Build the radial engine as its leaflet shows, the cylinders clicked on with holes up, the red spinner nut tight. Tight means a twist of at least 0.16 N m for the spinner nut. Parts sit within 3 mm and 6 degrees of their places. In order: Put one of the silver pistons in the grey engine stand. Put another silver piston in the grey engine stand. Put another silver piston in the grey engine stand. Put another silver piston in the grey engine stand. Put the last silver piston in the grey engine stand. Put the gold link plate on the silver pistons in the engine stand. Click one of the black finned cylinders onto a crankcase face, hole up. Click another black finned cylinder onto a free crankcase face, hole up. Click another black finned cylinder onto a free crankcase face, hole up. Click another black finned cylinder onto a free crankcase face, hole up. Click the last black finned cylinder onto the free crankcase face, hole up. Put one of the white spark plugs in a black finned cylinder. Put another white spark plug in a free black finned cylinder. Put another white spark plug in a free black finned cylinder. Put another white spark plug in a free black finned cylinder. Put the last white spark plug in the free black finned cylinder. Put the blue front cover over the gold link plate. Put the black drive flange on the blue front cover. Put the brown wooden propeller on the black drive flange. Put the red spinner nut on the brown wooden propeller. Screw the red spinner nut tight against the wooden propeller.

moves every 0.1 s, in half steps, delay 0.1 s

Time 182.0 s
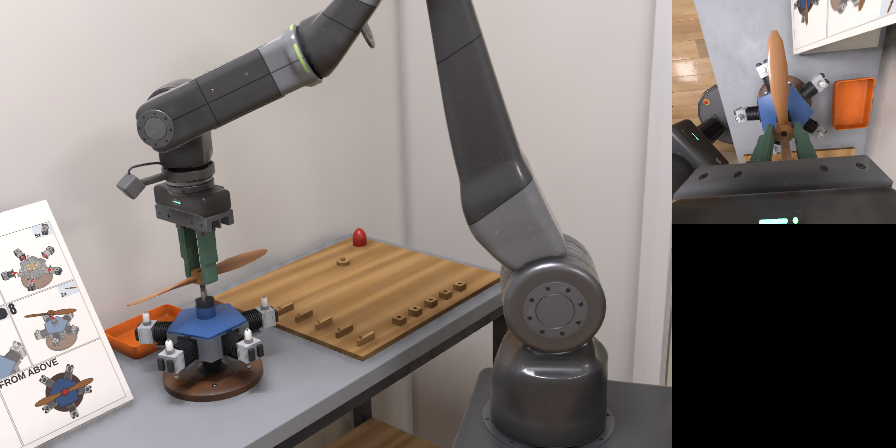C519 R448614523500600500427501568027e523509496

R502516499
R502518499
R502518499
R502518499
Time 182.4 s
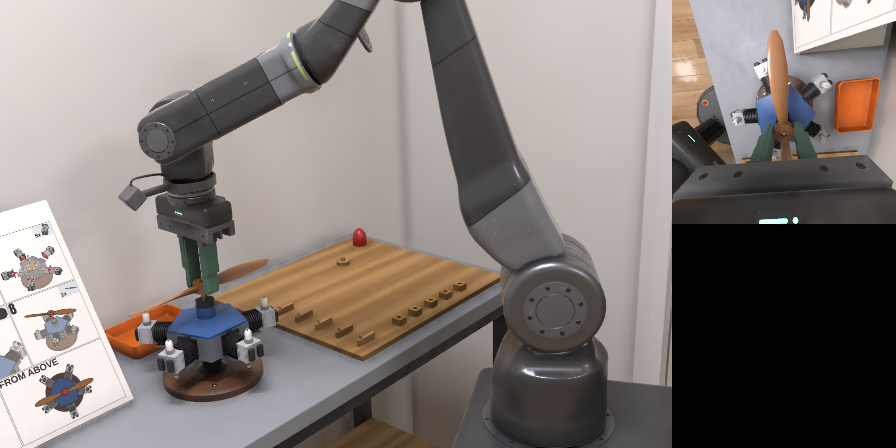C519 R448618523500600500427500568027e521510496

R502516499
hold
hold
hold
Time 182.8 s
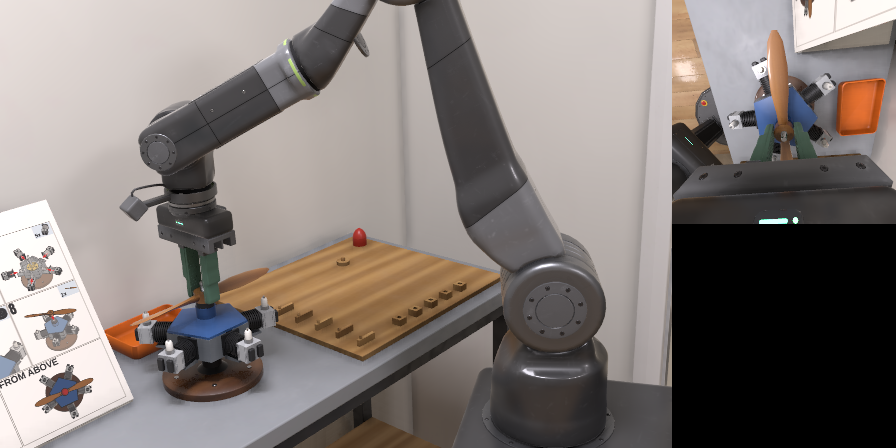C519 R448621522500600500427500568027e519510496

R503500501500500500514
hold
hold
R502498499
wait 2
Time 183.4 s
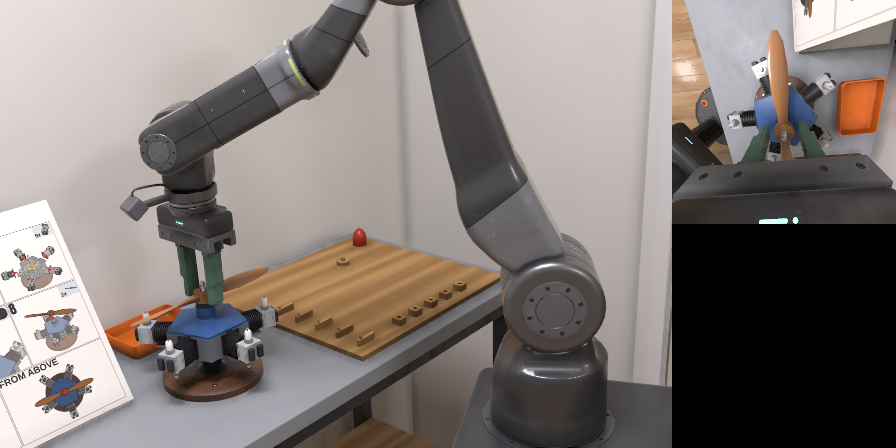C519 R448621523500600500427501568041e519510496

R502484499
R502458499
R512450521
R529468557501498502504
